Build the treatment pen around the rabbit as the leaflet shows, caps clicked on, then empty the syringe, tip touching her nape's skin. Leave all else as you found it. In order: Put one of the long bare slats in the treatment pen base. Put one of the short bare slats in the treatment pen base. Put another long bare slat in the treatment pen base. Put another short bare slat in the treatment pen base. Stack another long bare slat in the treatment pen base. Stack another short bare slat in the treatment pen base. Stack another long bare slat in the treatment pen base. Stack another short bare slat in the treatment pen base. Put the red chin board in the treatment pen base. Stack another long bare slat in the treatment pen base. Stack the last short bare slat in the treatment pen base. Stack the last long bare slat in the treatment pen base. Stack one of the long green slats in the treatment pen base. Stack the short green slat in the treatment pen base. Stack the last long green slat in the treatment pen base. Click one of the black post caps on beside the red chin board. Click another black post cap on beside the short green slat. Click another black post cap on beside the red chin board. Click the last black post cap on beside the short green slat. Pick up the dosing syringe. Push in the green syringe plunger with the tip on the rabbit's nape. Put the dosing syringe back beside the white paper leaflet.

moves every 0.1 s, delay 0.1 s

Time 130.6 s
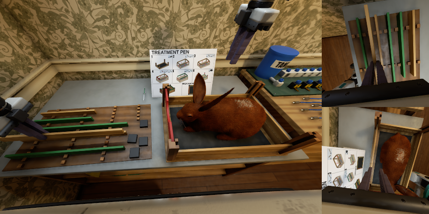C550 R574557358500600500505500400026e593506288 L375608296499600501493499600009e361536222 E497550

R469487461 L545460489499501499500
R470495456 L549463488
R471498454e517492483 L550464488499501499500e502487514
R470500454e512492485 L552466488e503482520
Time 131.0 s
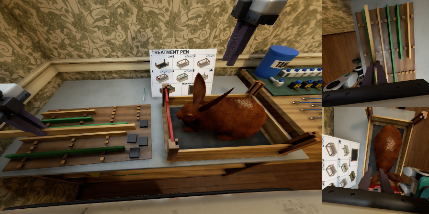C550 R560551340500600501505501400026e600501280 L394590291499600500494500600009e361534223 E497550

R470500454e509493488 L555470489
R470500455e506494490 L559479491499501499500
R470500455e503493492 L561486493
R471501454e500492493 L563493494
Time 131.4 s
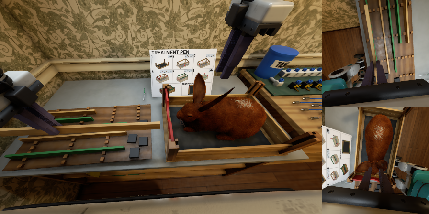C550 R549551323500600501505501400026e605497274 L415579287499600500494500600009e364525234 E497550

R470500454e497490495 L564497496
R470501454e494489496 L564500496
R469504456 L564500496
R470514460 L565500496
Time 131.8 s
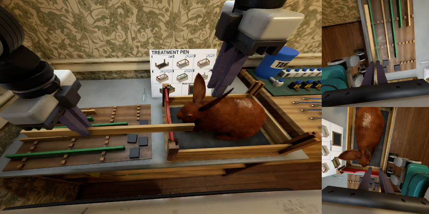C550 R534552300501600501505501400026e604493271 L445577284498600500495500600009e374512254 E497550

R471525465 L565500497
R475533474e484497510 L563501497e553481537
R478536482e483499512 L558501496e552483529
R482532489e484502513 L544500497
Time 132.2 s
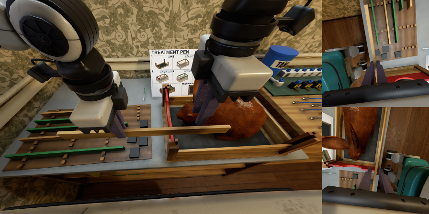C550 R523563286501600501505500400026e597489273 L472577283498600500495500600009e396502273 E497550

R485526494 L528500498
R487523497 L514501499
R488523499 L505501500500500499500
R489519500
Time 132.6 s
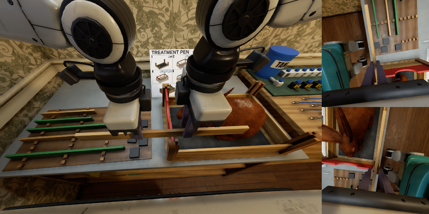C550 R517575284500600500505500400026e591491279 L483578282500600500495500600009e408499279 E497550

R492514500
R496507500
hold
hold
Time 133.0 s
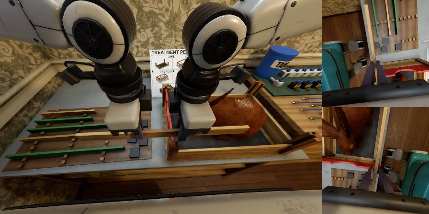C550 R514580284500600500505500400026e587492282 L483578282500600500495500600009e409500279 E497550

R500500500500500500474
hold
hold
hold
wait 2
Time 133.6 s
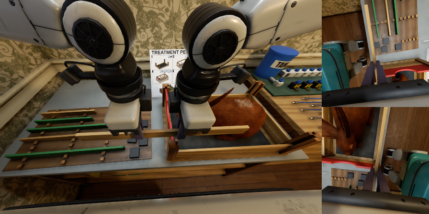C550 R514580284500600500505500400009e587492282 L483578282500600500495500600009e409500279 E497550

hold
hold
L500500500500500500510
L500500500500500500506
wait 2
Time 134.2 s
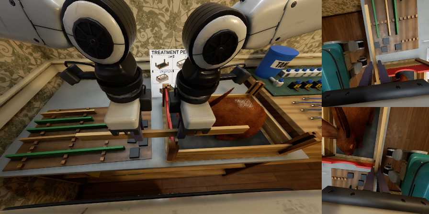C550 R514580284500600500505500400009e587492282 L483578282500600500495500600019e409500279 E497550

hold
hold
R504500500 L500495500
R513500501e513500493 L500487500
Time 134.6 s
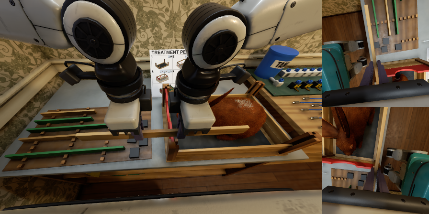C550 R514580284500600500505500400009e586492282 L483578282500600500495500600015e409500279 E497550

R528499502e529503486 L492479499
R545499502e546511479 L477475498
R556500501499500500500e556520471 L460479498
R561500501496500499500e556527466 L447488497
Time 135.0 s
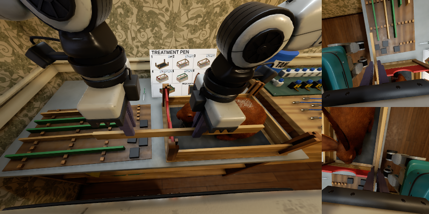C550 R529580284499600500505500400009e599495276 L476568282500600500495500600015e403498275 E497550

R562499500494500499500e551532463 L440497501
R563499499493500499500e544534460 L439505508
R562501500493500498500e535532462 L443513516
R560502500493500498500 L447519525
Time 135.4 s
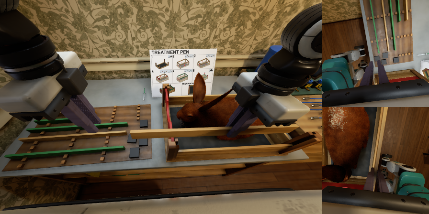C550 R553580285498600492505492400009e623509259 L453567283501600500495500600015e381506260 E497550

R552503500494500498500 L450523530500499501500
R541507500496500499500 L450524531
R533511501497500499500 L450524532
R530514502 L450524532e491513487
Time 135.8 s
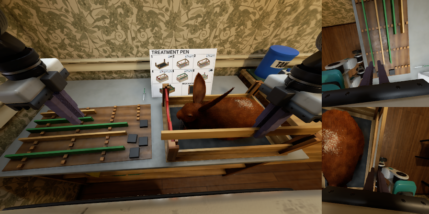C550 R575582284499599484505484401009e632522246 L431576295501600500494500600015e370518250 E497550

R526515502499500499500 L450524533
R520513502499500499500 L450524533
R513509501499500499500 L450525532501499501500
R506504501 L450525532
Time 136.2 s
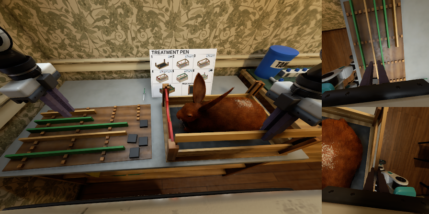C550 R587589285499598481505481402009e635529240 L406587310501600499494501600015e367524246 E497550

L450524532
L450524533e505504512
L451524533502500501500e507503516
L450524532
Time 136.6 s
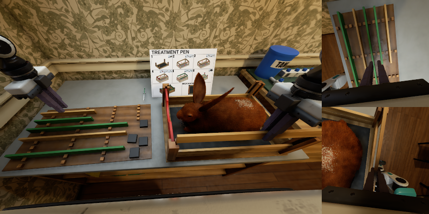C550 R588589285500598481505481402009e635530239 L385598324501600500493501600015e369527250 E497550

L451524531
L454525530501499502500
L463528526
L473532519
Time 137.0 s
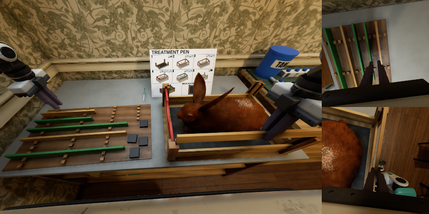C550 R588589285500598481505481402009e635530239 L367607336501600500492500600015e375531261 E497550

L483532512
L491527506
L497518503
hold
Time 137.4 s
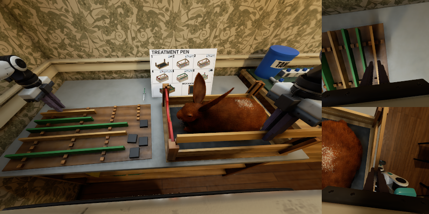C550 R588589285500598481505481402009e635530239 L358621341501600500492500600015e382539270 E497550

L500502501
hold
hold
hold
R499501500499500501500 L500504500
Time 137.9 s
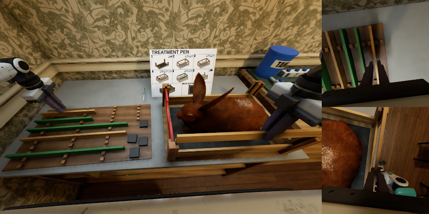C550 R588589285500598481505481402009e635530239 L358622341500600501492499600015e382540271 E497550

R498502500 L500507500
R498505500 L500510500
R499506500 L500511500
R500505501500499500500 L500511500
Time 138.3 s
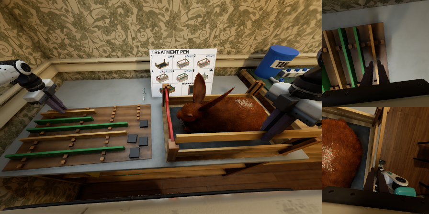C550 R588590285499598480505480402009e635530240 L358624341500600501492499600015e382542271 E497550

R501503503 L500511500
R503502502 L500510501501500500500
R504501500 L500508501
R503501499 L500505499
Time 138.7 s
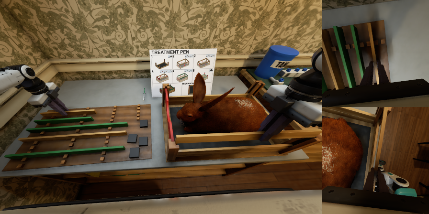C550 R588592286500598480506480402009e635530240 L358629341500600501492499600015e383544272 E497550

R501501499500500499500 L500501500
R500502501500501499500
R500501502501501499500
R499501500506501500500 L500500500
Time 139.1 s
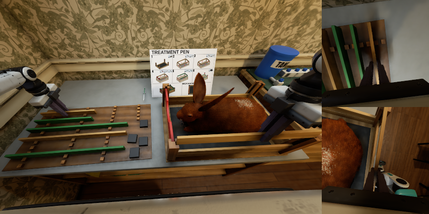C550 R589593286500598480505480402009e635530240 L358630341500600502492498600015e383545272 E497550

R498502499511500500500
R499504499512500500500
R500504500511500501500
R500503500
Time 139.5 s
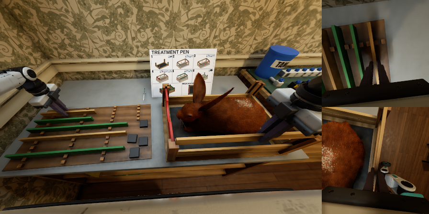C550 R588594286501600494505494400009e636535233 L358630341500600502492498600015e383545272 E497550

hold
R500500500500500500500
hold
hold
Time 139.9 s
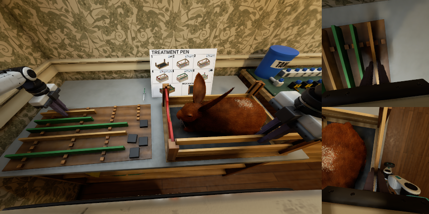C550 R588595286500600499505499400009e637538229 L358630341500600502492498600015e383545271 E497550

R500506500 L500500500500500500485
R500514500 L500500500
R500525500
R500533500
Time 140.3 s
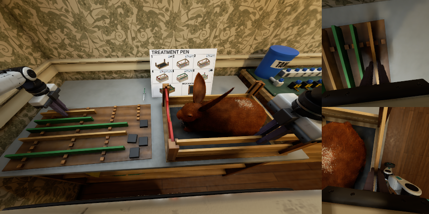C550 R589597286500600499505499400009e637539229 L358630341500600502492498600015e383545272 E497550

R500532500
R500525500
R500516500
R500510500
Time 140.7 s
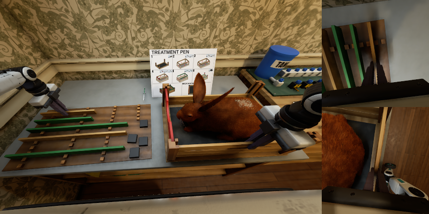C550 R588611286500600499505499400009e637539228 L358630341500600502492498600009e383545271 E497550

hold
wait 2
R500502500500500500517
hold
hold
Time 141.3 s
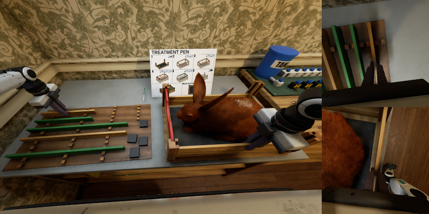C550 R589613286500600500505500400009e637539229 L358630341500600502492498600009e383545272 E497550

hold
hold
R499499500
R499497500 L500495500
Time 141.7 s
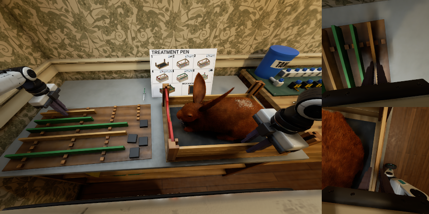C550 R589614286500600499505499400026e637539229 L358630341500600502492498600009e383545272 E497550

R500494500 L500487500e497490499
R501487500 L500473500e495481498
R500479500 L500457500e493477495
R500472500 L508450499
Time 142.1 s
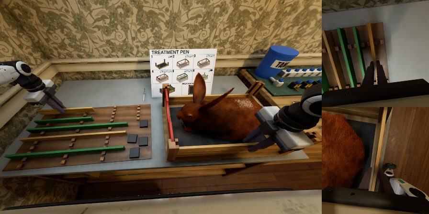C550 R588610286500600500505500400026e637539228 L358622341500600502492498600009e382540271 E497550

R500465500 L521453497
R500461500 L536460495
R499460502 L548466494
R497460507 L554471494499501499500e498483495
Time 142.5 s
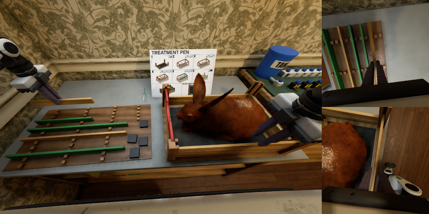C550 R588596286500600500505500400026e637538229 L367604340499600502492498600009e377531265 E497550

R494461511 L556472494e502482499
R492464516 L556473493
R491466520 L557473493
R489468522 L557472494
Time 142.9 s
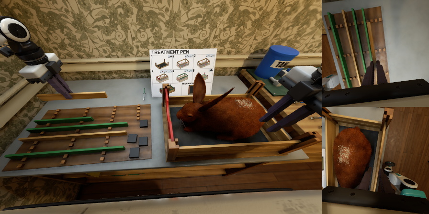C550 R586577292500600500505500400026e635530237 L394590337499600502493498600009e376523262 E497550

R488469524 L557472494e514484513
R488470525 L557472494498501499500e518481515
R488470525 L556472494
R488470525 L556472494
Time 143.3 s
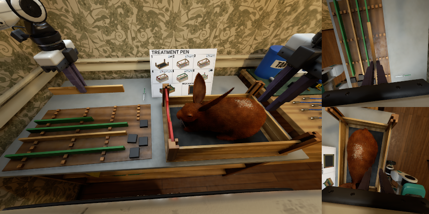C550 R580563302500600499505499400026e631519249 L419577334500600501493499600009e382516267 E497550

R488470525 L556473494
R486471524 L556472494e528481516
R483473525501500500500 L555472493500501500500e531480515
R479476524 L555472493e534481515
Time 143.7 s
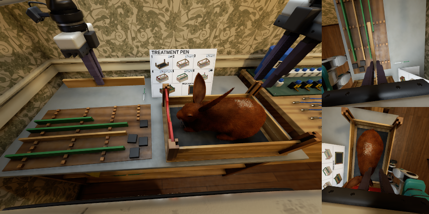C550 R574550313500600499505499400026e623509260 L444565331500600500494500600009e393509275 E497550

R474480523 L556472494e537482514
R470484521 L556474494e541483513
R467488519 L558478494e544486511
R464491514 L559483493500501499500e546488510
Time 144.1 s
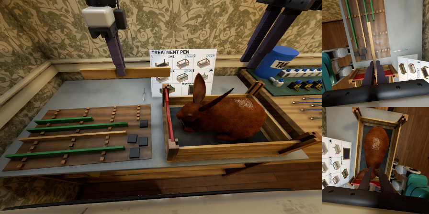C550 R562541323500600499505499400026e611501270 L469553328499600500494500600009e410501281 E497550

R463495508 L560488493e548491508
R468500503 L560493493500500499500e550494506
R475506500 L559498494e550498504
R482511499 L549500495e542500502
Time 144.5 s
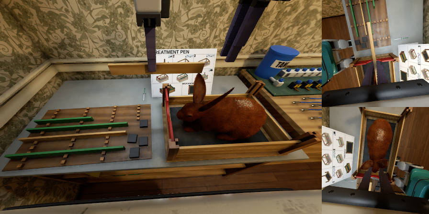C550 R549539326501600499505499400026e600496277 L492548326500600499495501600009e432496284 E497550

R487515499 L533500496
R490517499 L518500498
R490517500 L507500500
R492515500
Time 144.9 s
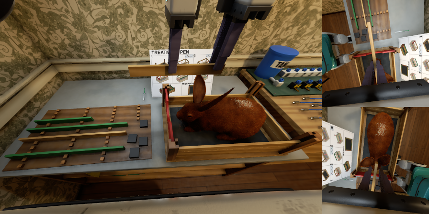C550 R542547326500600500505500400026e598497279 L508548324500600500495500600009e446497285 E497550

R494511500
R497506500
hold
R500501500
